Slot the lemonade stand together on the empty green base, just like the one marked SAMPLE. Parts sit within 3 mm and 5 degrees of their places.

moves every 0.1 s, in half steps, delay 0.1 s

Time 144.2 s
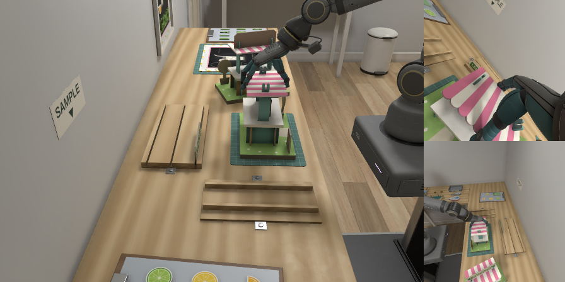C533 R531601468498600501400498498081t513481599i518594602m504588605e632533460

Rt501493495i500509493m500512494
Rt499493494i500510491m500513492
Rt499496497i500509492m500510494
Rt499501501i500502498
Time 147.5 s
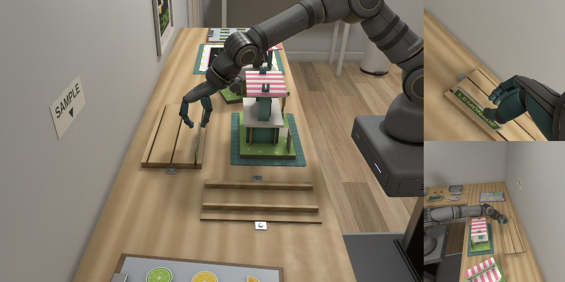C533 R487620454499600492400500505017t513524604i517553604m503554604e586554483

hold
hold
R500516500498502500500
R502536498t500502500i500499500m500498500
R502552496m500499500
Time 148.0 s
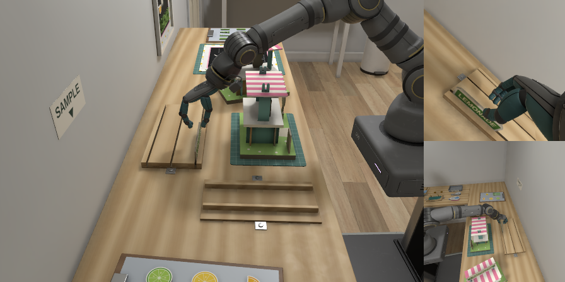C533 R487620454499600492400500505020t513523604i517555605m503555605e586554483

R502556496500500498500t501506499i500497500m500498500
R502542496t500500501i500499500m500501500
Rt500503500i500499500m500499500
Rt500499500i500499500m500499500
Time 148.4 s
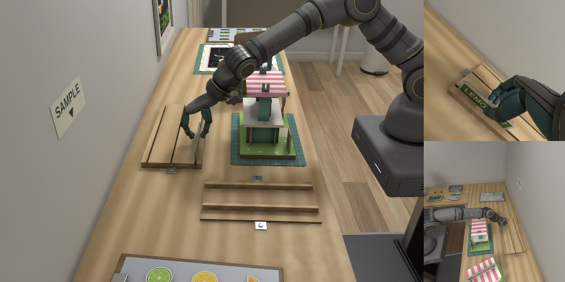C533 R488628453500600491400500506015t513527604i517553605m503554605e584556482

Rt500503499i500498500
Rt500501500i500499500m500498500
R498500502t500503500i500496500m500495500
hold
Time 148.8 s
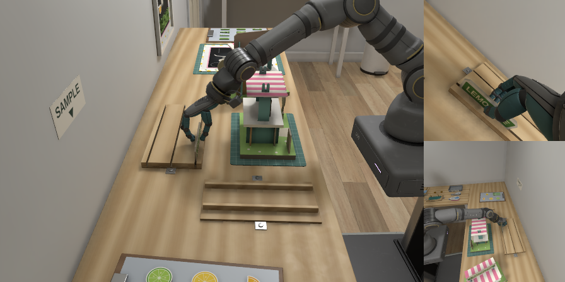C533 R488629453500600491400500506012t513528604i517552605m503553605e584556482

Rt500503500i500496500m500495500
R500500500t500503500i500496500m500495500
Ri500496500m500495500
Rt500503500i500496500m500495500
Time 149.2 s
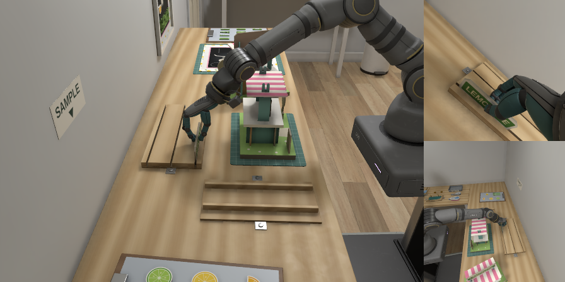C533 R488630453500600491400500506004t513531604i517547605m503546605e584556482

Rt500498500i500495500m500500499
Rt500501499i500499499m500499499
Rt500506498i500498499m500498499
Rt501511497i500496498m500496499
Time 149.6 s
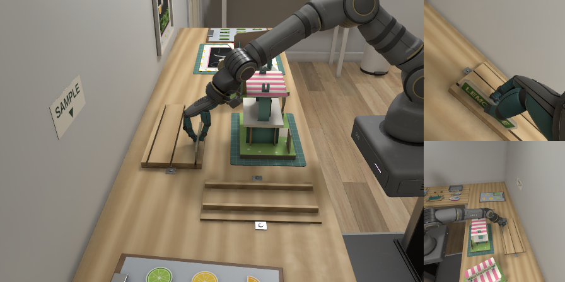C533 R488630453500600491400500506002t513530604i517544605m503545605e584556482

Rt501511497i500495498
Rm501496498
R500500502i499494498m501495498
hold
R500502502
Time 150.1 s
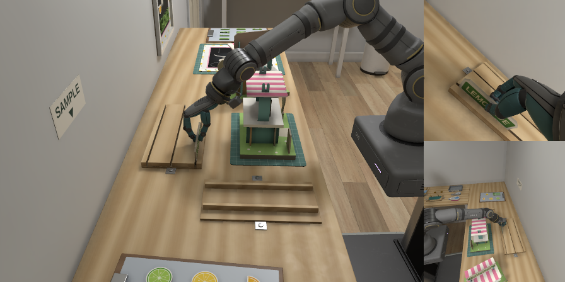C533 R488630453500600491400500506000t513532604i518545605m504545605e584556482

hold
R500504500
R500502500
R500500500
R500490502
R500478502
R500468502
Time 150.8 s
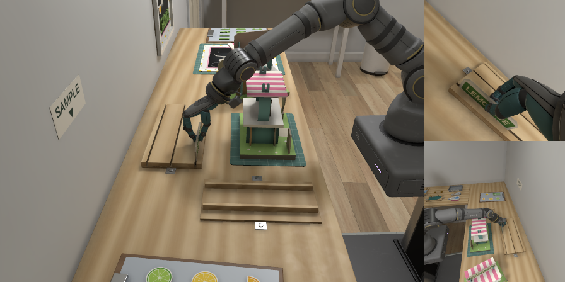C533 R488629453500600491400500506000t513532604i517544605m504545606e584556482

R500464500
R500472500
hold
hold
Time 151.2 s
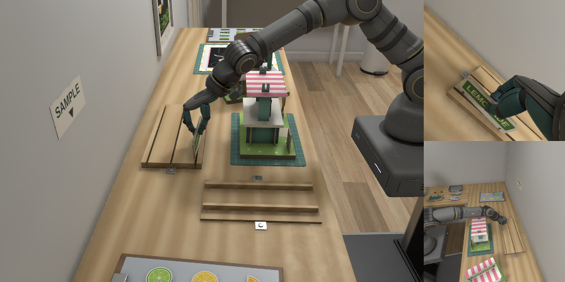C533 R488624453500600491400500506000t513532604i517544605m504544605e585555482

hold
R500498500
hold
R504492502e505498508
R513480505
R525458512500498502500
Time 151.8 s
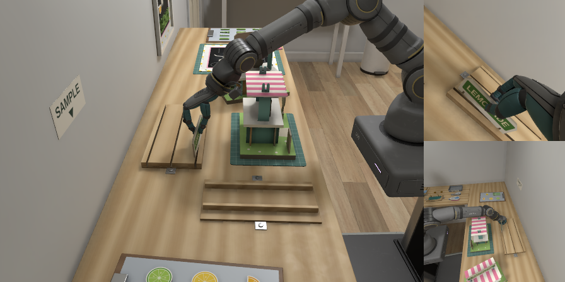C533 R488624453500600491400500506000t513532604i517544605m504544605e585554482

R540432518
R553410523500498502500
R561398526500498502500
R565392526500498502500
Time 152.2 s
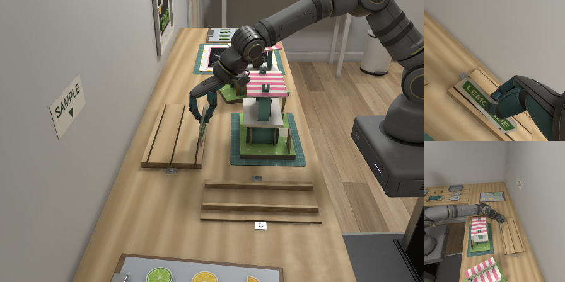C533 R493615455499600491400499505000t513532604i517544605m504544605e592549484

R567390528500496502500
R571392529500496502500
R578396533500496502500e603454484
R582408534500496502500
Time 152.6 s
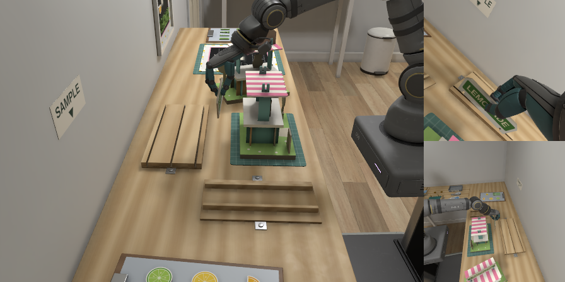C533 R504598459497600491400497503000t513532604i517544605m504544605e606540484

R582428534500496502500
R578448533e592474372
R580462532500496502500e580490349
R584462534
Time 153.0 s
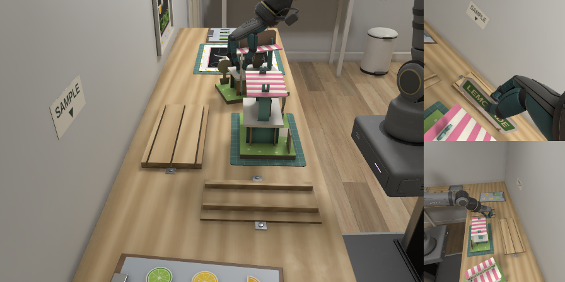C533 R517584465496600491400496502000t513532604i517544605m504544605e623533474

R575472529499496506500
R555494523m500495497
R529512513
R511516507
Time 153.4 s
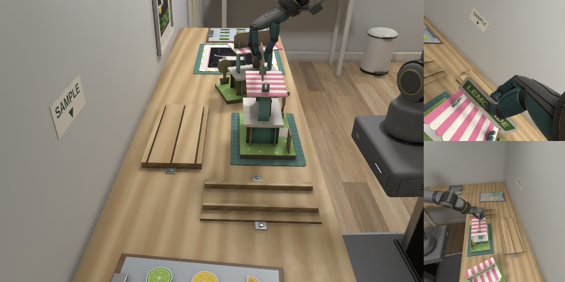C533 R529581469493599491400493500000t513532604i517544605m504544605e633534455

hold
hold
hold
hold
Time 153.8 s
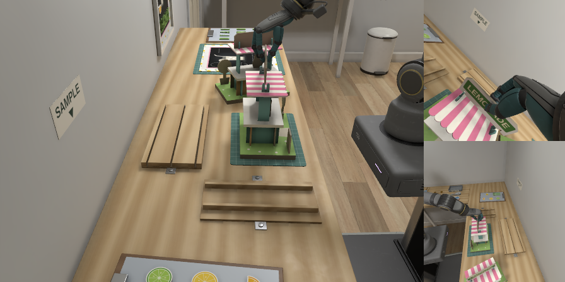C533 R530583470493599491400493500000t513532604i517545605m503543605e634534454

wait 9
R498502502498496500500
R498506502496494500500
R498508502496492500500
R498510502496492500500
R498516502496492500500
